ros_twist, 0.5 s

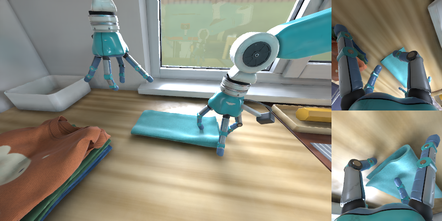R 429 -146 16, 1 11 -99, 20 97 11, 58, tips 0 -37 123, 93 0 112, 0 35 123, -96 0 108. L 500 140 134, 0 0 -100, 100 -4 0, 39, tips 0 26 123, 92 0 112, 0 -26 123, -95 0 110. Base. Head 0 35. Camera 165 0 268, 82 0 -57, 0 -100 0

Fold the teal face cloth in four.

right_twist: {linear: {x: 0.002, y: 0.009, z: -0.003}, angular: {x: 0.03, y: 0.00, z: 0.00}}
right_gripper: {position: 0.011}
right_thumb: {thumb_x: 0.000, thumb_y: 0.034, thumb_z: -0.010}
right_index: {index_x: -0.017, index_y: 0.000, index_z: 0.013}
right_middle: {middle_x: 0.000, middle_y: -0.039, middle_z: -0.014}
right_ring: {ring_x: 0.018, ring_y: 0.000, ring_z: 0.012}
left_twist: {linear: {x: 0.000, y: 0.000, z: 0.000}, angular: {x: 0.00, y: 0.00, z: 0.00}}
left_gripper: {position: 0.039}
left_thumb: {thumb_x: 0.000, thumb_y: 0.000, thumb_z: 0.000}
left_index: {index_x: 0.000, index_y: 0.000, index_z: 0.000}
left_middle: {middle_x: 0.000, middle_y: 0.000, middle_z: 0.000}
left_ring: {ring_x: 0.000, ring_y: 0.000, ring_z: 0.000}
cmd_vel: {linear: {x: 0.000, y: 0.000}, angular: {z: 0.000}}
head: {pan: 0.00, tilt: 0.00}
